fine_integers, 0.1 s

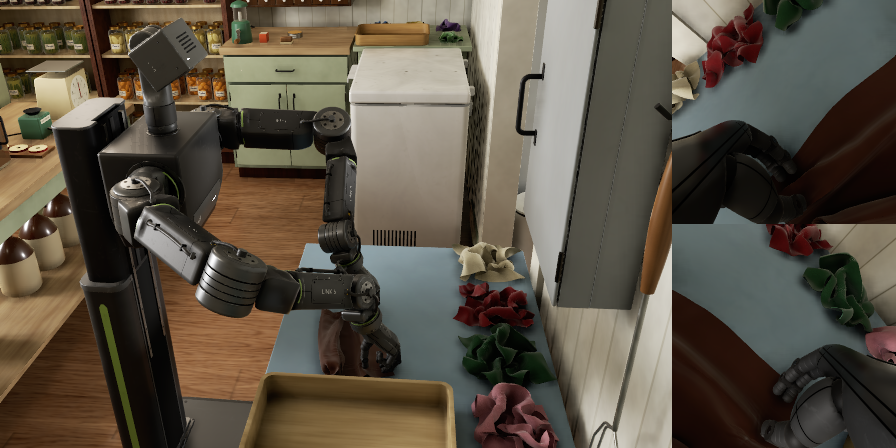R 516 -198 777, -27 -6 -96, 94 22 -27, 25, tips 13 21 104, 20 58 105, 5 59 105, -8 34 54, -18 33 49. L 465 -8 776, -27 -8 -96, -92 -26 28, 20, tips 13 -22 104, 20 -55 105, 5 -56 105, -8 -34 56, -18 -33 50. Base. Camera 596 -1253 1675, -13 87 -47, 99 13 -3
51576,-19811,77709,-18342,-23131,3221,2528,1268,2100,10443,1951,5828,10501,548,5948,10489,-810,3357,5381,-1759,3275,4902,46459,-831,77621,23133,-17538,-2452,2030,1282,-2231,10442,1990,-5464,10508,543,-5579,10522,-803,-3399,5572,-1792,-3300,5025,0,0,0

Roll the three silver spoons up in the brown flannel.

51607,-19823,77677,-18340,-23126,3226,3158,1261,1759,10495,2047,6309,10504,546,6095,10510,-810,3357,5581,-1750,3283,4993,46468,-800,77633,23113,-17531,-2487,2324,1295,-2207,10445,2026,-5947,10638,542,-5664,10553,-803,-3399,5580,-1820,-3308,5025,3,7,-3
